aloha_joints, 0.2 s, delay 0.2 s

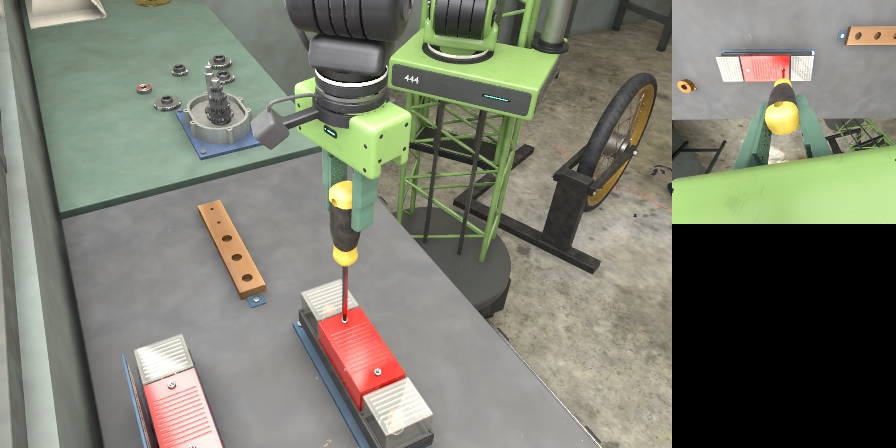R joints -10 42 72 0 66 32, 978 168 1178, 0 0 -100, -38 -93 0, 30. Torso joints 706. Base. Camera 1406 380 1566, -68 -36 -64, -47 88 0
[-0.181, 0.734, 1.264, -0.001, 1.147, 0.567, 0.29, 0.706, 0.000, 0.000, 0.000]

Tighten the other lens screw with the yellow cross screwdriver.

[-0.183, 0.735, 1.265, -0.003, 1.140, 1.220, 0.20, 0.706, 0.000, 0.000, 0.000]
